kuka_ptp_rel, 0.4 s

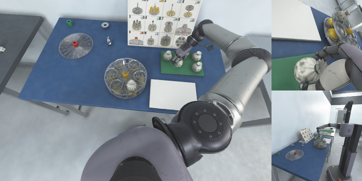R joints 84 78 74 65 -48 -85 -118, 392 -429 75, 0 -1 -100, -11 99 -1, 43, tips 13 10 104, 20 66 105, 6 66 105, -8 34 50. Torso joints 846. Base. Head -24 67. Camera 104 -27 645, 36 -16 -92, -41 -91 0

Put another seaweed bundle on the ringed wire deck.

PTP_REL {A1 5.36, A2 2.83, A3 0.26, A4 20.74, A5 -3.87, A6 6.87, A7 17.63}
GRIP(27.4)
SET_ring({ring_x 0.0, ring_y 1.0, ring_z -1.5})
